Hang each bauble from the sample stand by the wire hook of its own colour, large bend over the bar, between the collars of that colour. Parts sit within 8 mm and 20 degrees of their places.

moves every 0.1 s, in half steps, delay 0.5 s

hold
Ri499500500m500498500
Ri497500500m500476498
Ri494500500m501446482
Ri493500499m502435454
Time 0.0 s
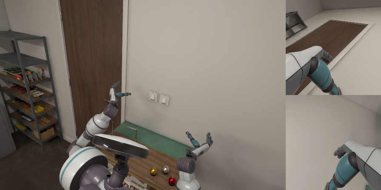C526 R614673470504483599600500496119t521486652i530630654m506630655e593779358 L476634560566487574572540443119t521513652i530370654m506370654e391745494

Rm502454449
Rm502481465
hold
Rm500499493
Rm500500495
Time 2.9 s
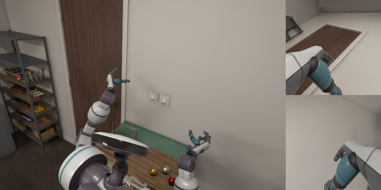C526 R614669470504483598600500496052t522505654i522600649m508554593e584780365 L473600551566488574572541444119t521514652i530370654m506370654e406722510

Rt500509495i500497500
Rt500502502i500499500
Rt500503500i501494498m500500498 L500500500
Rt500501499i500499500m500501500
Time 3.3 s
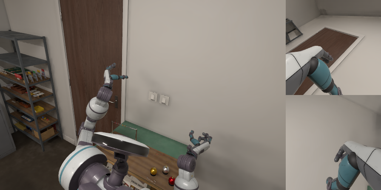C526 R614669470503483598600500496030t524520641i526586635m508554593e584780365 L470591537566487574572541444119t521514652i530370654m506370654e408710514

Rt500504498m500500501
Rt500506498i500496499m500500499 L502500499
Rt500499500i500501500m500500501
R502500499t500500501
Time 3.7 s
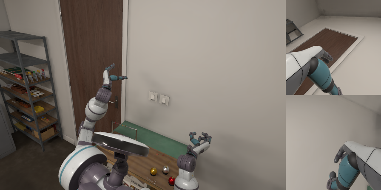C526 R614669470503483598600500496021t524528635i526585635m508554593e584780365 L469591536566488574572541444119t521514652i530370654m506370654e407710514

Rt500500501m500500501
hold
hold
hold
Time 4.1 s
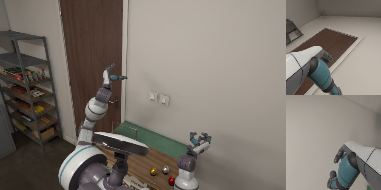C526 R614669470503483598600500496015t524532633i526582635m508554592e584780365 L470591536566488574572541444119t521514652i530370654m506370654e407710514

R502502499
R504502495499500498500
R507504493
R511506491496502498500
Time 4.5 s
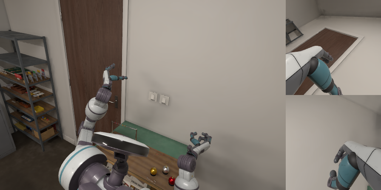C526 R614669470503483598600500496016t524533633i526584635m508554593e584780365 L470591536566488574572541443119t521514652i530370654m506370654e407710514

R515508490496502498500
R518508488495502496500e517496472
R520510484495502496500e520496465
R523512480494504494500e520496462
R524512479494504494500e521494459
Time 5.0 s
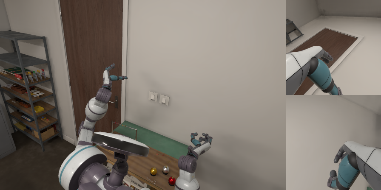C526 R615670469504484599600499496016t524533633i526584635m508554593e585780363 L470591536566488574572541443119t521514652i530370654m506370654e407710514

R526512478493504493500e521492457
R529512475493504493500e524490453
R530512473491504494500e525488447
R532512469491506494500e525484444
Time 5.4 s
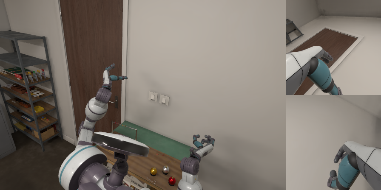C526 R620672466505488599600495494016t524533633i526584635m508554593e589779356 L470591536566488574572541443119t521514652i530370654m506370654e407710514

R533510466490506492500e526482439
R536512464490506492500e527480436
R539512462490506492500e526476434
R543512459488508493500e528474431
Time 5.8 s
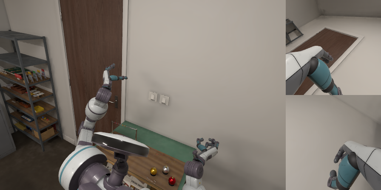C526 R626675461508493599599490492016t524533633i526584635m508554593e594778346 L470591536566488574572541443119t521514652i530370654m506370654e407710514

R543510457488510493500e529468428
R544508454489512495500e527464426
R544504451491512494500e526460424
R544502451490510492500e525456423
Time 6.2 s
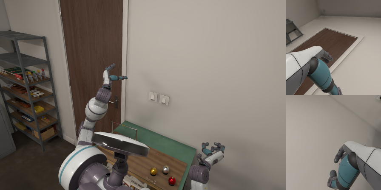C526 R632677454511499599598485489016t524533633i526584635m508554593e598775336 L470591536566488574572541443119t521514652i530370654m506370654e407710514

R543498452488510493500e526452424
R540494452488512493500e527444426 L500498500
R537490451489512491500e525440426
R534486453489510491500e522436425
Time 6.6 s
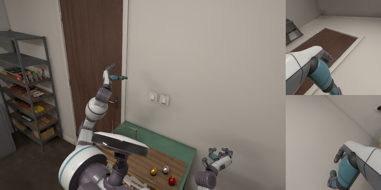C526 R642679445518505598596479483016t524533633i526584635m508554593e604768321 L470591536566488574572541443119t521514652i530370654m506370654e407710514

R533482456489510491500e522430429
R530478458489510491500e522424432
R525474462488508489500e520420436
R521470467488508489500e519416439
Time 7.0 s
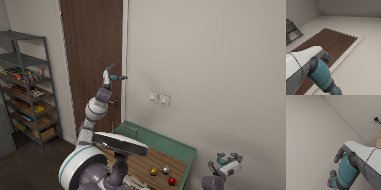C526 R651678434527512595593471477016t524533633i526584635m508554593e610755301 L470590536566488574572541443119t521514652i530370654m506370654e407710514

R502498496502500499500
hold
R502502499
hold
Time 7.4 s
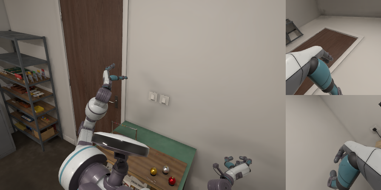C526 R657675427533517593590464475016t524533633i526584635m508554593e614742289 L469591536566488574572541444119t521514652i530370654m506370654e407710514

hold
R491508516506498506500
R482516531509496511500 L502500499
R476520540512494511500e495540549
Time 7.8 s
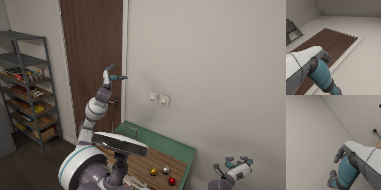C526 R657675426533516593589463474016t524533633i526584635m508554593e614742288 L470590536566488574572541443119t521514652i530370654m506370654e407710514

R473516542512494511500e494542548
R470514542514494510500e492540553
R467508541514494510500e492536553
R466506542511492509500e491534554
R466504542510492508500e491532554
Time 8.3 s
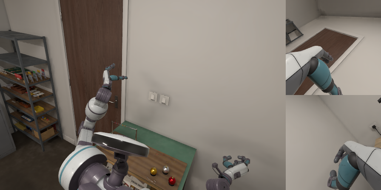C526 R655677430531514594591469474016t524533633i526584635m508554593e614746293 L470590535566488574572541444119t521514652i530370654m506370654e407710514

R469502540510492508500e491528552
R472500533509494506500e493524543
R482498519505496504500
R493500507
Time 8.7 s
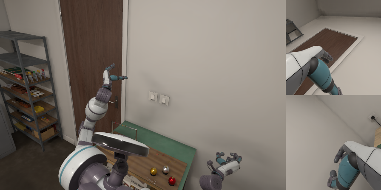C526 R648679438526507596595478476016t524533633i526584635m508554593e612754304 L470590536566488574572541444119t521514652i530370654m506370654e408710514

hold
hold
hold
hold
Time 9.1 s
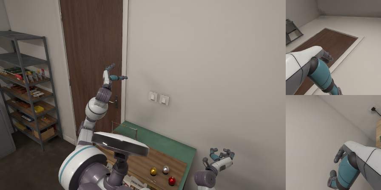C526 R642679446521502598597485479016t524533633i526584635m508554593e610761316 L470591536566488574572541444119t521514652i530370654m506370654e408710514

hold
R499500503
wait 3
R500498500e489512509 L500496500e513502501
R499488498e465532538 L499488498e544506504
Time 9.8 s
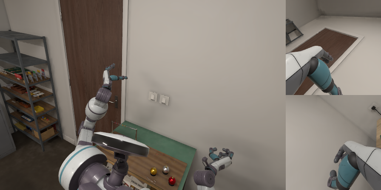C526 R642679447521502598597485480016t524533633i526584635m508554593e610761316 L470590536566488574572541443119t521514652i530370654m506370654e408710514

R500476500e448540559 L499476498e569502506
R500464500502500499500e442528568 L500464500e577492504
R500454500e446514570 L497454499502500499500e576478502
R499444498e452502576 L498444497e576468502
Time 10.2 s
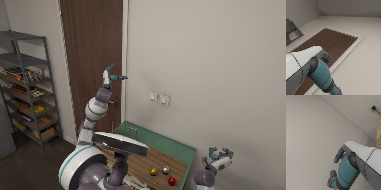C526 R641679447521502598597485480016t524533633i526584635m508554593e609762317 L470590536566488574572541444119t521514652i530370654m506370654e408710514

R499448498e460490563 L499450498e562464499
R500456500e465484548 L500456500e547466498
R500460500e469480540 L500460500e540468495
R500458500e471478536 L498460501e537468494
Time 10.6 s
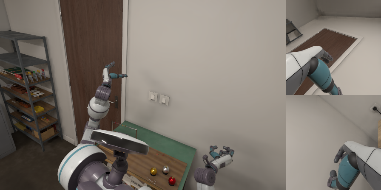C526 R641673447521501598597484480016t524533633i526584635m508554593e599767330 L469584535566487574571541443119t521514652i530370654m506370654e423708515

R500460500e472474531 L500462500e533468492
R498460501e471472532 L500460500e533466492
R500456500e470470535 L499456498e536462493
R500454500e470468535 L499456498e538462492
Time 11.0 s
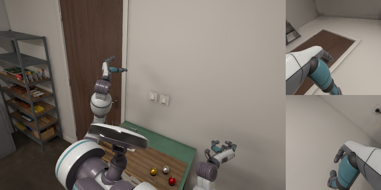C526 R641662447521501598597484480016t524533633i526584635m508554593e592764341 L469574535566487574571541443119t521514652i530370654m506370654e434700515

R500456500e471466532 L500456500e537462490
R500456500e467466534 L500456500e538460489
R500456500e467464534 L498456501e539460486
R498458501e464464532 L500458500e538464484
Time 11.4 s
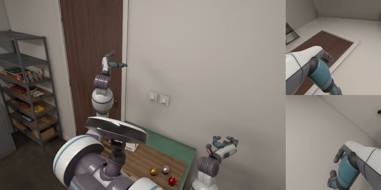C526 R641653447521501598597484480016t524533633i526584635m508554593e586758348 L469565535566487574571541443119t521514652i530370654m506370654e442693513

R498458501e460462537 L501458502e544462480
R500460500e454462538 L501460502e549466477
R501472502e446464531 L503470505e548476470
R501488502498500501500e444476528 L506486506e546488469
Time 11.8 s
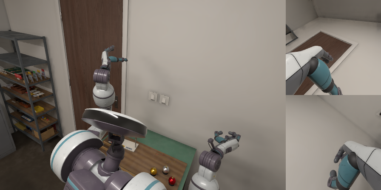C526 R641645446521501598597484480016t524533633i526584635m508554593e581753353 L469556534566487574571541443119t521514652i530370654m506370654e447687512

R501502502e456490527 L504500507498498501500e543498478
Le528500491
hold
hold
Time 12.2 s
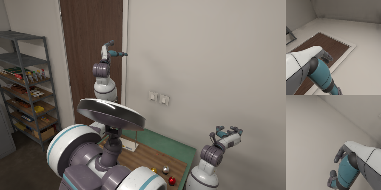C526 R641636446521500598597484480016t524533633i526584635m508554593e573745360 L469547535566487574571541443119t521514652i530370654m506370654e457679508

hold
L499476498
L499452498
L500428500
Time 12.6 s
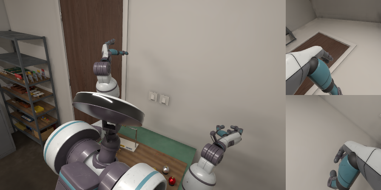C526 R641636447521501598597485480016t524533633i526584635m508554593e564742365 L470547536566488574571542444119t521514652i530370654m506370654e465678503

L500414500e507408522
L497404499499500498500e506398520
L497402499e506398516
L497406499e505404511
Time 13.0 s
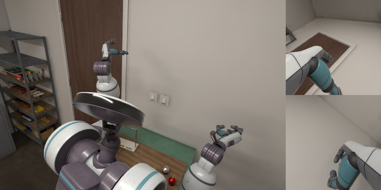C526 R641635447521501598597484480016t524533633i526584635m508554593e565742365 L470543536566488574572541444119t521514652i530370654m506370654e466673505

L499412498e504412507
L499428498
L499446498
L498472501
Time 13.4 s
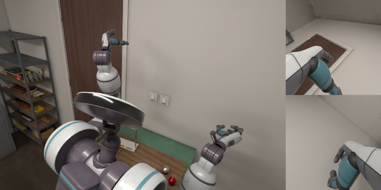C526 R641635447521501598597484480016t524533633i526584635m508554593e564742365 L470528536566488574572541443119t521514652i530370654m506370654e467658508

hold
hold
hold
hold
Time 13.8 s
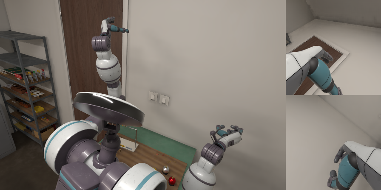C526 R641635447521501598597484480016t524533633i526584635m508554593e564742365 L470510536566488575572541443119t521514652i530370654m506370654e468639510

hold
hold
R500498500 L498500501
hold
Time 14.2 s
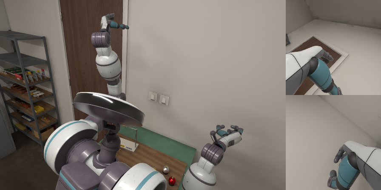C526 R641635447521501598597484480016t524533633i526584635m508554593e565742365 L469506536566488575572541444119t521514652i530370654m506370654e468636510

hold
hold
hold
R499500503
R495500513496498498500
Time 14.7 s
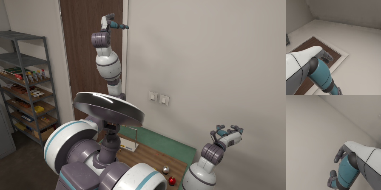C526 R641635447521501598597484480016t524533633i526584635m508554593e565742365 L469506536566488574572541444119t521514652i530370654m506370654e468636510

R488500525492494496500e506494508
R482500538488490493500e507490514
R475502553484488491500e511488517
R470504566479486487500e517486518
R462506576476482482500e519482521
R452506583474478479500e523478523
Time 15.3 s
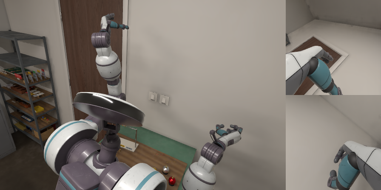C526 R640635449519503598597482482016t524533633i526584635m508554593e565741366 L469506536566488575572541444119t521514652i530370654m506370654e468636510

R443510591470474477500e527476525
R433510598467472472500e529470529
R426514601466470467500e530468530
R419518602464468464500e531464532
